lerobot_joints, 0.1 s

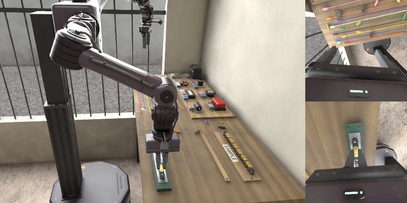R joints 85 95 -110 89 -65 1 -1, 322 -575 48, 0 0 -100, -100 8 0, 10. L joints 148 55 -139 117 -79 28 -59, 418 290 289, 0 0 -100, -36 -93 0, 110. Torso joints 807. Base. Camera 158 -1169 596, 19 88 -44, 98 -20 2
{"right_j1.pos": 85.3, "right_j2.pos": 95.0, "right_j3.pos": -110.0, "right_j4.pos": 89.3, "right_j5.pos": -65.0, "right_j6.pos": 0.5, "right_j7.pos": -0.9, "right_grip.pos": 9, "left_j1.pos": 148.0, "left_j2.pos": 54.6, "left_j3.pos": -138.9, "left_j4.pos": 117.4, "left_j5.pos": -78.6, "left_j6.pos": 27.6, "left_j7.pos": -59.4, "left_grip.pos": 100, "t1.pos": 807.5, "forward.pos": 0.0, "left.pos": 0.0, "turn_left.pos": 0.0}

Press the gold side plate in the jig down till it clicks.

{"right_j1.pos": 84.5, "right_j2.pos": 94.2, "right_j3.pos": -110.7, "right_j4.pos": 88.6, "right_j5.pos": -63.5, "right_j6.pos": 0.9, "right_j7.pos": -0.8, "right_grip.pos": 9, "left_j1.pos": 147.9, "left_j2.pos": 54.5, "left_j3.pos": -138.8, "left_j4.pos": 117.3, "left_j5.pos": -78.6, "left_j6.pos": 27.6, "left_j7.pos": -59.4, "left_grip.pos": 100, "t1.pos": 807.5, "forward.pos": 0.0, "left.pos": 0.0, "turn_left.pos": 0.0}
